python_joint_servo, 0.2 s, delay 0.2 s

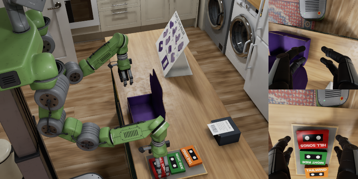R joints 21 -14 55 66 52 -136 -55, 455 -319 931, 0 0 -100, 8 100 0, 126, tips 19 -71 147, 18 71 147, -18 71 147, -18 -71 147. L joints 5 -17 73 62 85 -162 -16, 478 203 1023, 0 -20 -98, -1 98 -20, 43, tips 18 29 147, 18 -29 147, -18 -29 147, -18 29 147. Torso joints 804. Base. Camera 125 -1077 2112, 22 72 -66, 94 -34 -5
right.servo_j([0.364, -0.249, 0.961, 1.146, 0.905, -2.367, -0.966])
right.gripper.move(0.126)
right.move_thumb(0.019, -0.071, 0.147)
right.move_index(0.018, 0.071, 0.147)
right.move_middle(-0.018, 0.071, 0.147)
right.move_ring(-0.018, -0.071, 0.147)
left.servo_j([0.088, -0.296, 1.266, 1.080, 1.484, -2.834, -0.281])
left.gripper.move(0.043)
left.move_thumb(0.018, 0.029, 0.147)
left.move_index(0.018, -0.029, 0.147)
left.move_middle(-0.018, -0.029, 0.147)
left.move_ring(-0.018, 0.029, 0.147)
torso.move(0.804)
base.move(0.000, 0.000, 0.000)

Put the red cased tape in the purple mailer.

right.servo_j([0.361, -0.218, 0.878, 1.143, 0.838, -2.271, -1.039])
right.gripper.move(0.104)
right.move_thumb(0.019, -0.058, 0.150)
right.move_index(0.018, 0.054, 0.151)
right.move_middle(-0.018, 0.054, 0.151)
right.move_ring(-0.018, -0.055, 0.151)
left.move_middle(-0.018, -0.030, 0.147)
left.move_ring(-0.018, 0.030, 0.147)
